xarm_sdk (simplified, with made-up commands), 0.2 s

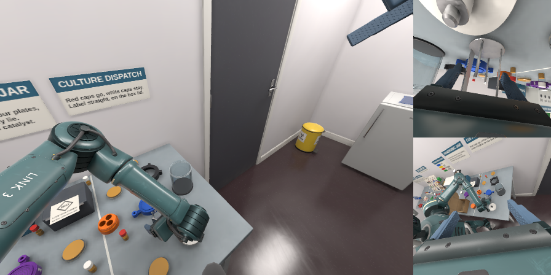R 379 -205 580, 18 77 -62, 83 -45 -32, 110. L 392 170 56, 42 62 -67, -83 56 0, 88. Base. Head 2 34. Camera 118 4 565, 83 3 -56, 4 -100 0
right.set_servo_cartesian([379.0, -205.3, 579.6, -152.8, -46.2, 41.2])
right.set_gripper_position(850)
left.set_servo_cartesian([391.6, 170.0, 55.9, 179.9, 48.1, -124.4])
left.set_gripper_position(682)
base.move(0.0, 0.0, 0.0)
head.move(2.3, 34.3)

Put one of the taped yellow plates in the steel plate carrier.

right.set_servo_cartesian([379.0, -205.4, 579.6, -152.8, -46.2, 41.2])
left.set_servo_cartesian([391.6, 170.0, 68.4, 179.9, 48.1, -124.4])
base.move(-0.1, 0.1, 0.0)
